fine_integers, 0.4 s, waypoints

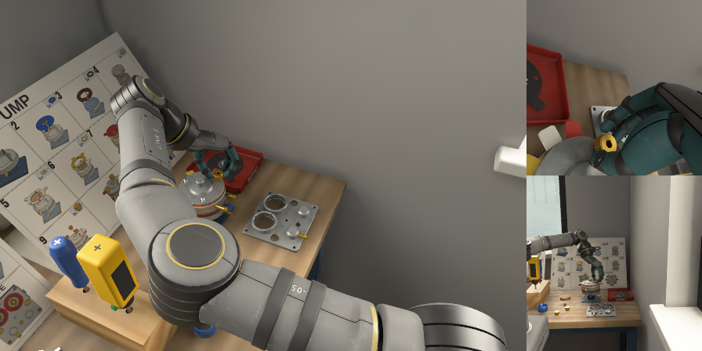R 480 -263 108, 1 1 -100, -73 -69 -1, 18, tips 12 24 105, 20 55 105, 4 55 105. Base. Camera 143 204 638, 33 -64 -69, -90 -43 -3
48036,-26335,10755,-28740,12377,-52,1830,1234,2439,10453,2033,5539,10528,431,5518,10547,0,0,0

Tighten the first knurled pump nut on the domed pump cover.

47828,-26303,10900,-31215,-3917,78,1969,1243,2306,10453,2034,5610,10527,528,5654,10543,-1,3,1
